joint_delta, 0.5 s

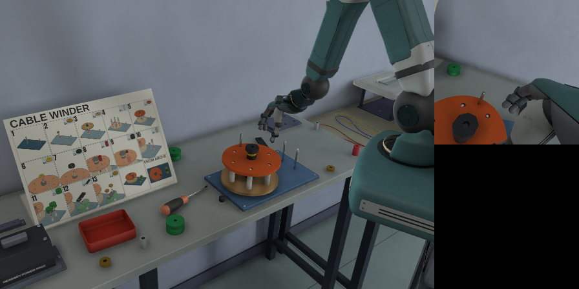R joints 24 26 141 -27 26, 466 -152 182, 20 20 -96, 71 -70 0, 65, tips 15 8 125, 24 87 126, 6 88 125. Torso joints 792. Base. Camera 41 937 787, 42 -76 -49, -86 -50 3

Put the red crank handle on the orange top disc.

R658484503530425474t500513500i500486500m500485500 B500500500
